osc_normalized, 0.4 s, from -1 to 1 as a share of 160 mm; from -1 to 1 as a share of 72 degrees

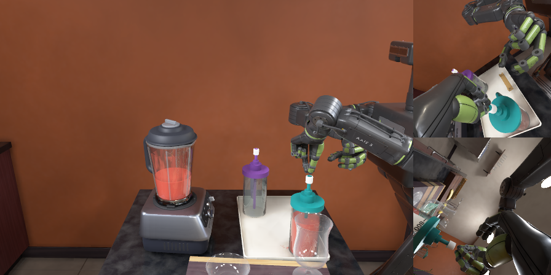R 386 219 1210, 90 43 -3, -43 90 6, 24, tips 15 27 124, 24 66 125, 6 66 125, -10 40 66, -21 39 60. L 483 263 1206, 1 -1 -100, 0 100 -1, 0, tips 15 -41 124, 24 -50 125, 7 -50 125, -10 -41 60, -21 -40 54. Base. Camera 815 1151 1604, -4 -95 -31, -100 4 -1

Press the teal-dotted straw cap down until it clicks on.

[0.000, 0.000, 0.000, 0.000, 0.000, 0.000, 0.50, 0.000, 0.000, 0.000, 0.000, 0.000, 0.000, 0.000, 0.000, 0.000, 0.000, 0.000, 0.000, 0.000, 0.000, 0.000, 0.003, 0.001, -0.060, 0.000, 0.000, 0.000, 1.00, 0.000, 0.000, 0.000, 0.000, 0.000, 0.000, 0.000, 0.000, 0.000, 0.000, 0.000, 0.000, 0.000, 0.000, 0.000, 0.000, 0.000, 0.000]
